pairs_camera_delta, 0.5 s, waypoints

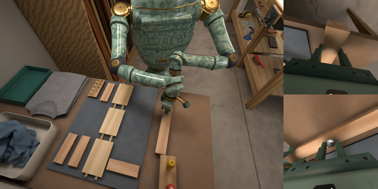R 144 83 798, 3 60 80, -46 72 -52, 30. L 185 -22 917, -6 84 55, 97 18 -17, 50. Base. Camera 1569, -3 -60 -80

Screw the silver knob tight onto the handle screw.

R: position x=+0 y=+1 z=+3 rotation rx=+1.6 ry=+38.0 rz=+51.1 grip=-29 | L: position x=+0 y=+0 z=-1 rotation rx=-0.1 ry=+0.0 rz=+0.0 grip=-10 | base forward=+0 left=+0 turn_left=+0.0
